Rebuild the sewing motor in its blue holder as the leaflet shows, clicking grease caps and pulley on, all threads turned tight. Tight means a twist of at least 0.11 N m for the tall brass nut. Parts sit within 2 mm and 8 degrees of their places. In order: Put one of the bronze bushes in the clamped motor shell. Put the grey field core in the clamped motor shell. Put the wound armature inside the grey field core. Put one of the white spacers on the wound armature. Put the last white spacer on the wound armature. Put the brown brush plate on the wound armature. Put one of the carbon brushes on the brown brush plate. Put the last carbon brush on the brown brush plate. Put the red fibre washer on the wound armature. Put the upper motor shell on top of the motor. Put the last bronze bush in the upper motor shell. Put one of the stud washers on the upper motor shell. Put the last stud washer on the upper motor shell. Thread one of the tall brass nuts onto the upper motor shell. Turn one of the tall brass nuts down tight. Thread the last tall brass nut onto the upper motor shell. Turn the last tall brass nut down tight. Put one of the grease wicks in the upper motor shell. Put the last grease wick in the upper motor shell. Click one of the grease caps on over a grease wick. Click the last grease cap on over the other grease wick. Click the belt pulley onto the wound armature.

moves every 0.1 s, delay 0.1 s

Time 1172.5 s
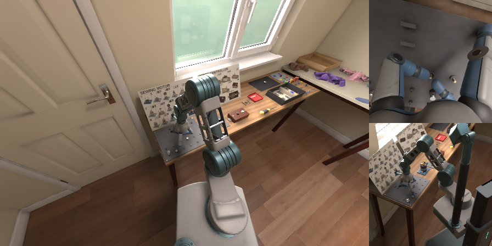C550 R490686380500600501600500491009t500486627i624500638m500514627r376500638e510562343 E499550

Rt500505500m500495500
Rt500505500m500495500
Rt500505500m500495500
Rt500500499m500498498r501500501
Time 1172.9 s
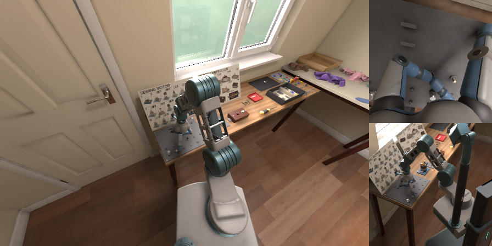C550 R490686380500600501600500491000t500492628i624500638m500510628r376500638e510562343 E499550

Rt500501497i497500502m500497496r504500504
R500498500i496500504r506500505
R500489500t500503498i494500505m500496497
R500484500i493500505r504500504
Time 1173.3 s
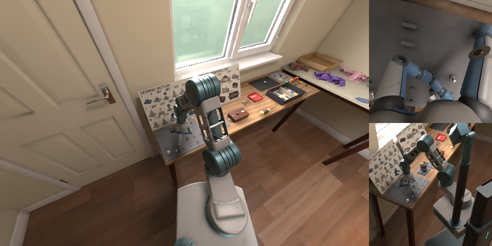C550 R490684380500600500600500491000t500492627i620500642m500509626r381500643e511561342 E499550

R500485500t500503499i494500505m500496498r506500505
R500491500t500503498i493500505m500495497r507500505
R500496500i493500505m500495496r504500503
Rt500504497m500494495r503500502
